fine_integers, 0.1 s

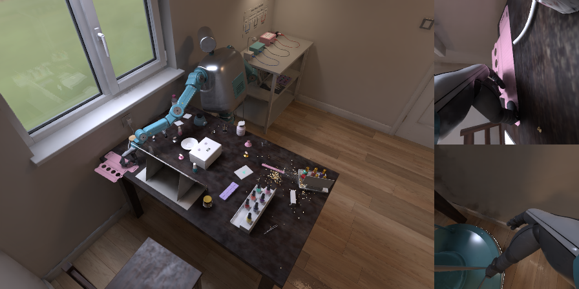R 167 -195 471, -34 52 -78, 90 -8 -43, 96, tips 15 -12 123, 21 106 124, 4 106 125. L 184 934 752, -40 43 -81, -74 -68 0, 22, tips 18 -22 106, 16 -75 108, 6 -43 74. Base. Camera -856 1593 2058, 36 -61 -71, -86 -51 0
16726,-19458,47127,-19198,-15625,-960,9600,1503,-1201,12308,2121,10564,12425,405,10633,12533,18369,93394,75197,-25426,11176,8187,2197,1802,-2218,10648,1627,-7482,10844,619,-4349,7413,0,0,0

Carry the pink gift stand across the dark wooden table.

16727,-19440,47122,-19201,-15624,-952,9600,1500,-1198,12308,2123,10560,12426,403,10630,12534,18355,92270,74689,-26792,10649,6944,2245,1946,-2149,10735,1635,-7407,10904,621,-4350,7424,-1,-2,2
